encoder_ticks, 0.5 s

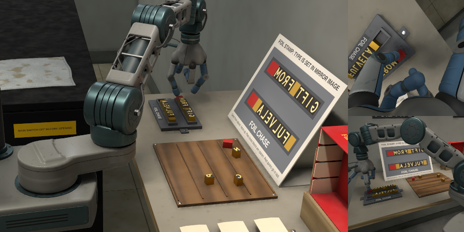R joints -9 -42 47 55 -1 78 55, 539 421 50, 0 0 -100, 100 -6 0, 36, tips 0 -33 163, 125 0 136, 0 22 157, 24 0 98. Torso joints 532. Base. Camera -18 -1222 758, 27 87 -42, 96 -28 5
1941,1572,2586,2672,2042,2935,2674,36,0,-33,163,125,0,136,0,22,157,24,0,98,532,0,0,2048

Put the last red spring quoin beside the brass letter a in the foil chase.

1942,1568,2583,2675,2054,2933,2666,25,0,-22,157,126,0,135,0,23,157,23,0,98,532,0,0,2048
